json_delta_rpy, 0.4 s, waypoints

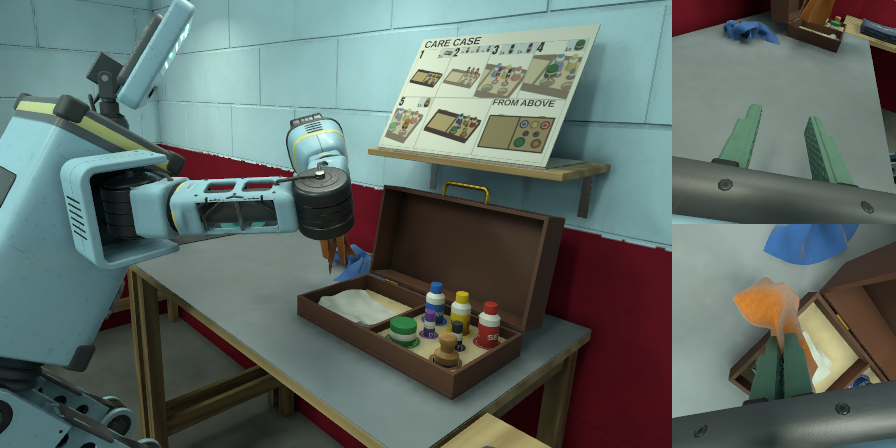R 511 -281 207, 31 -1 -95, 82 -50 27, 3. L 442 319 123, 25 -94 -25, -97 -26 -1, 41. Base. Camera -246 -1086 477, 67 70 -25, 72 -69 3

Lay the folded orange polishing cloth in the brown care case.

{"right": {"position": {"x": 16.9, "y": -105.1, "z": -12.7}, "rotation": {"roll": -11.4, "pitch": -8.4, "yaw": 22.8}, "grip": 0.01}, "left": {"position": {"x": 0.0, "y": -0.1, "z": 0.0}}}
